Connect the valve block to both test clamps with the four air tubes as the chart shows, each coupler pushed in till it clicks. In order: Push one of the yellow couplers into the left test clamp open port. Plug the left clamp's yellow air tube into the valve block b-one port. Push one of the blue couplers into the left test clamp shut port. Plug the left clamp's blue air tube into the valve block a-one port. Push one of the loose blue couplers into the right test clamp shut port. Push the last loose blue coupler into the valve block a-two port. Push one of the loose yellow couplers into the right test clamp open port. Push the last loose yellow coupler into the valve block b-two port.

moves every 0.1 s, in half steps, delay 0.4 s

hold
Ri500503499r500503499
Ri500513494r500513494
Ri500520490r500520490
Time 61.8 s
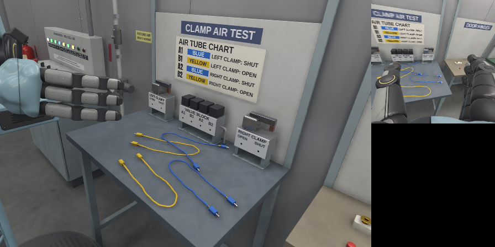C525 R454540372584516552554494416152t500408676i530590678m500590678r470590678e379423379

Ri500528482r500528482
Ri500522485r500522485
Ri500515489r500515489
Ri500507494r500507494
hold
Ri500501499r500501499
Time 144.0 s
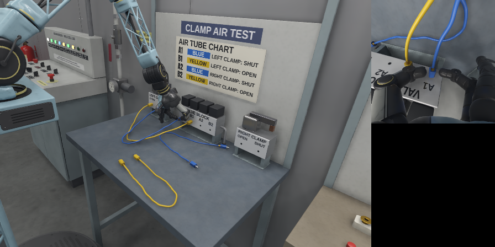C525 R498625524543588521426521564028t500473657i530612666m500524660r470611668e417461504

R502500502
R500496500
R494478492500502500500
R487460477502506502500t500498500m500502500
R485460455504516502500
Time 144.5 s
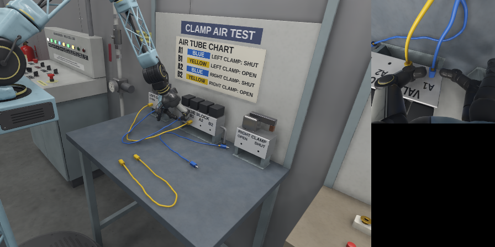C525 R498625524543588521426521564027t500474658i530624657m500524660r470624657e417461504

R488476437504528502500
R492490429504534504500
R496494428506536504500
R504496424506536502500
R510500424506536502500
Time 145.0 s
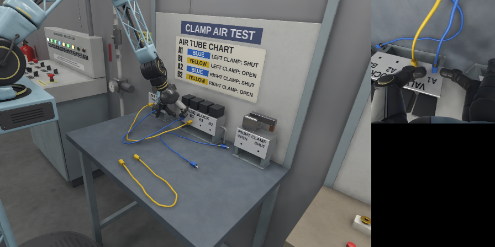C525 R496618518544588519431519570030t500472658i530624657m500526660r470625657e413454499

R514502427506536502500
R518502425508536502500
R518500427506536502500
R516500427506536500500
R516502429506536500500
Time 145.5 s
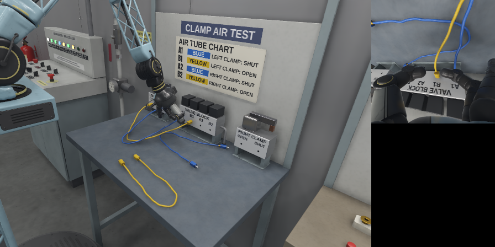C525 R496617499546588510456513589031t500472658i530624657m500526660r470625657e415452495

R518502427506536500500
R520500427506536500500
R518500427506536498500
R516504427506536498500
R518508431506536498500
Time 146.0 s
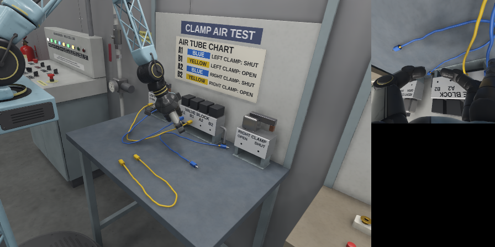C525 R501618480546589501487506599031t500472658i530624657m500526660r470625657e421452490

R526518435506536498500
R531530446506536496500
R534542460506532496500
R532546474504526498500
R521530485502514498500
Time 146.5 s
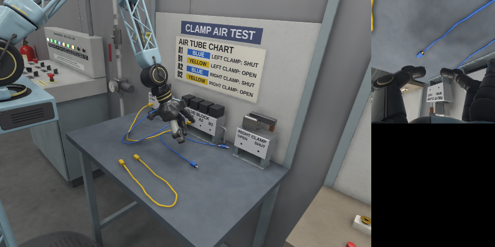C525 R506619461546588491520500598031t500472658i530624657m500526660r470625657e429454485

R506512496
R498500500
hold
hold
hold
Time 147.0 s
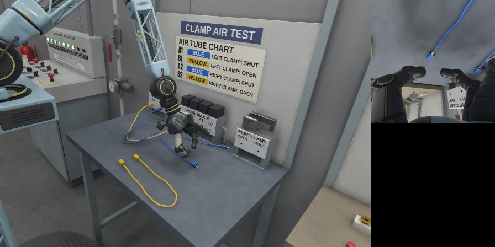C525 R513628452545588485541495591031t500472658i530624657m500526660r470625657e437463487

hold
R500498502
hold
hold
hold
R504528496502498506500t500501500m500499500
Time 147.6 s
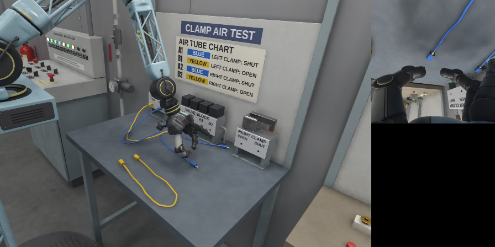C525 R513628453545588485540495591031t500472658i530624657m500526660r470625657e437463487

R506554492505496512500
R507560490505496512500
R504546494
R498534500
R498528502
R500518498
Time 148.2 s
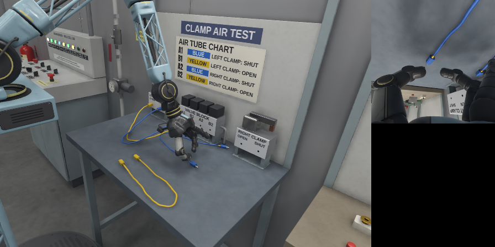C525 R514635452541590487539496592030t500472657i530624657m500526660r470625657e445467481

hold
hold
Rt500501500m500499500
Rt500504500m500496500
hold
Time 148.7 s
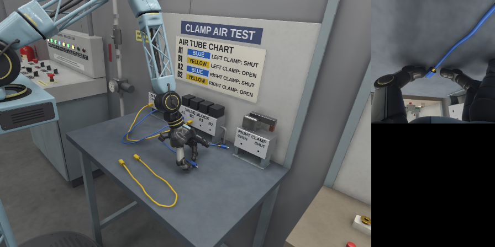C525 R513642452540591488538495592029t500473657i530625656m500525660r470625657e449472481

Rt500504500m500496500
Rt500503500m500496500
Rt500503500m500496500
Rt500503500m500496500
Rt500503500m500496500
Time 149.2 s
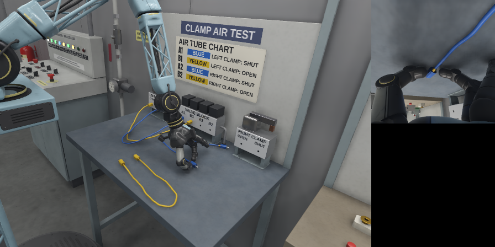C525 R513642452540591489538495592022t500476657i530625656m500522660r470625657e449471481

Rt500500499m500499500
Rt500503498i500495505m500494497r500495504
Rt500506496i500493506m500489494r500493506
Rt500507496m500488493r500493506
Rt500509496i500493506m500489495r500492506
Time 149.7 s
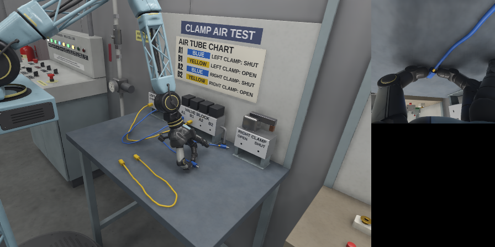C525 R513642452539591488538495592016t500479658i530625656m500517660r470625657e449471481

Ri500493506r500492506
R500502498498500502500m500489496r500492506
Rm500488495r500492505
Rt500508497i500493506r500492505
Rt500509496m500488494r500492505
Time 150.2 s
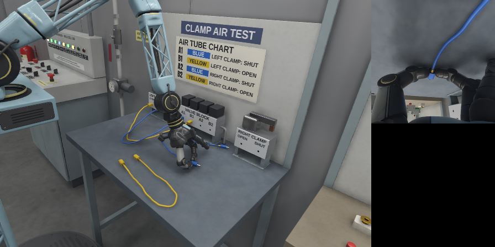C525 R513642452540591489538494592010t500481657i530624658m500514658r470614665e449471480

R500500500t500510496m500486493r500492505
R500488498t500515492i500492507m500478487
R498474496t500516490i500491507m500475483r500496502
R485464473498498500500t500517490i500491507m500473482
R469460444498496500500t500514492i500491507m500476485r500498501
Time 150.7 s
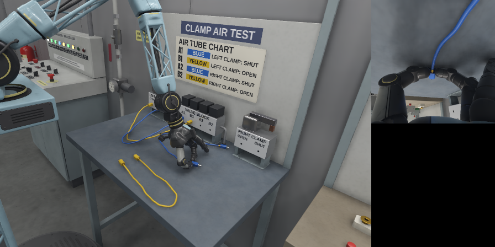C525 R513642452539591489538494592009t500482657i530623659m500514659r470603673e449471479

R455462415500496500500t500511494i500494504m500481489r500496502e498452434
R447466403500496500500t500508496i500496503m500485492r500495502e503454420
R444470399500496500500i500499501r500497501
R444472399500494502500t500510495m500482490
R450472399500490502500t500512494i500501499m500480488r500499500
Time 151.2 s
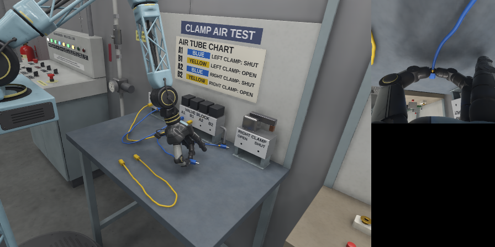C525 R508633442539591489536495593009t500482657i530608670m500514660r470598675e447462472

R458474399500482502500t500514493m500477486
R479478415500474502500t500515492i500501499m500475484r500500499
R500484434500466502500t500517490i500497501m500473481
R517490453498460500500i500496502r500501500
R524494463498460500500i500495503m500472481r500501500
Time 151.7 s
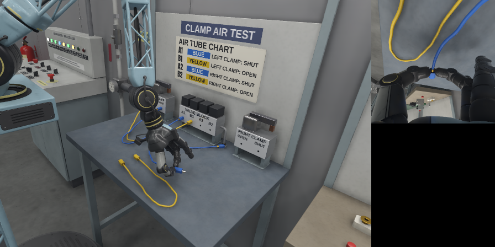C525 R494626416540591492528496596009t500482657i530607671m500514660r470593677e447452448

R530496472500460502500i500494503
R534496474500460502500
R535496478500460500500
R537498482500460500500i500497501
R537498484500460500500
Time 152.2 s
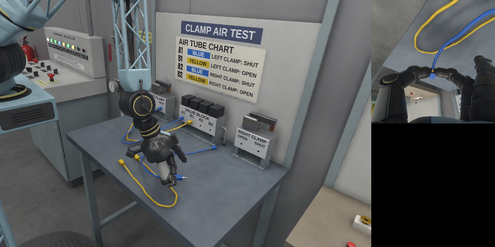C525 R498623404540592504494498600009t500483658i530602674m500515660r470595676e448449425

R539498484500460500500t500516490i500497501e505512452
R539498488500460502500e517518491
R542500492500460502500e524524509
R548500497498460500500
R554500499498460500500
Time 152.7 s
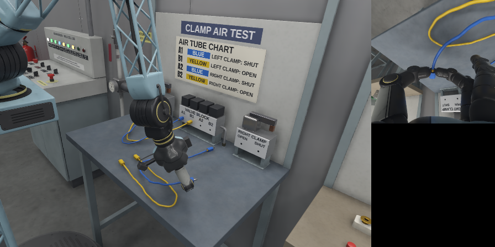C525 R507623398536592517459499591008t500483658i530596676m500514660r470595676e448451408

R565498518498464500500
R580498539498468500500
R587498561500476500500m500473481
R586498573500486500500t500513493i500497501m500477485r500498501
R585498583t500509495m500482489r500497501e525530557
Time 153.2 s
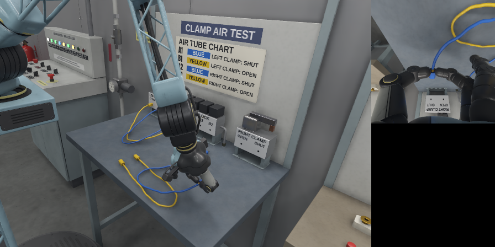C525 R521622399527592527430500572008t500483658i530595676m500514660r470594676e455458412

R583500585498498498500t500508496m500484491e523532555
R583498583498496498500t500510494i500501500m500481488r500499500e523534555
R583500583t500512493m500479486r500502499e523540557
R582500581500496498500t500513493m500477485e523542553
R576504578t500512493m500479486e521544547
